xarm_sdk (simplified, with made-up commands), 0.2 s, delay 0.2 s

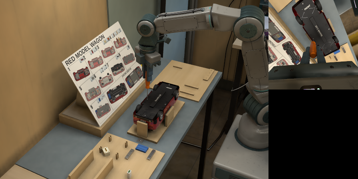R 498 138 212, 1 0 -100, -89 46 -1, 17. Camera -48 1219 983, 40 -72 -57, -88 -48 -2
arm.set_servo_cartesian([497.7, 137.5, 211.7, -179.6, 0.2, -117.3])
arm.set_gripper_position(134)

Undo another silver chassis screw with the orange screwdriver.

arm.set_servo_cartesian([496.0, 137.9, 209.7, -179.4, 0.1, -60.8])
arm.set_gripper_position(3)
